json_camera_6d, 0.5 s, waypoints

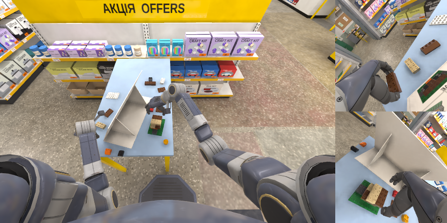R -70 8 746, 0 55 83, -98 -16 10, 76, tips 15 1 124, 24 92 125, 6 92 125, -10 40 66, -21 39 59. L -449 135 727, -1 56 83, 90 36 -23, 57, tips 15 -10 124, 24 -82 125, 7 -83 125, -10 -40 61, -21 -40 55. Base. Head 0 56. Camera 1514, 0 -56 -83
{"right": {"position": [-0.070, 0.008, 0.746], "rotation": [-0.187, 0.818, -0.544, -0.982, -0.156, 0.102], "gripper": 0.076, "thumb": [0.015, 0.001, 0.124], "index": [0.024, 0.092, 0.125], "middle": [0.006, 0.092, 0.125], "ring": [-0.010, 0.040, 0.066], "little": [-0.021, 0.039, 0.059]}, "left": {"position": [-0.449, 0.135, 0.727], "rotation": [0.430, -0.748, 0.505, 0.903, 0.363, -0.231], "gripper": 0.057, "thumb": [0.015, -0.010, 0.124], "index": [0.024, -0.082, 0.125], "middle": [0.007, -0.083, 0.125], "ring": [-0.010, -0.040, 0.061], "little": [-0.021, -0.040, 0.055]}, "base": [0.000, 0.000, 0.000], "head": [0.001, 0.977]}

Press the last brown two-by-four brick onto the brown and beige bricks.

{"right": {"position": [-0.069, 0.005, 0.740], "rotation": [-0.187, 0.817, -0.545, -0.982, -0.156, 0.104], "gripper": 0.075, "thumb": [0.015, 0.001, 0.124], "index": [0.024, 0.092, 0.125], "middle": [0.006, 0.092, 0.125], "ring": [-0.010, 0.040, 0.065], "little": [-0.021, 0.039, 0.059]}, "left": {"position": [-0.409, 0.051, 0.637], "rotation": [0.809, -0.488, 0.329, 0.588, 0.676, -0.445], "gripper": 0.043, "thumb": [0.018, -0.048, 0.115], "index": [0.023, -0.061, 0.122], "middle": [0.006, -0.064, 0.120], "ring": [-0.010, -0.041, 0.057], "little": [-0.021, -0.040, 0.052]}, "base": [0.000, 0.000, 0.000], "head": [0.001, 0.976]}
